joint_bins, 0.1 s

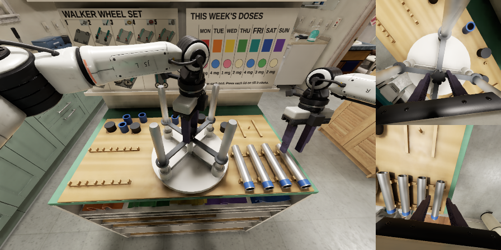R joints 99 60 -107 82 -79 96 20, 437 -416 78, -26 0 -97, 0 -100 0, 50. L joints 100 5 -93 77 -80 90 134, 470 -28 150, 0 0 -100, 89 -46 0, 53. Torso joints 384. Base. Head -3 44. Camera 152 -4 498, 72 -3 -69, -5 -100 0

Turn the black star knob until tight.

128 128 128 128 128 128 128 100 128 128 128 128 128 128 128 61 128 128 128 128 128 128
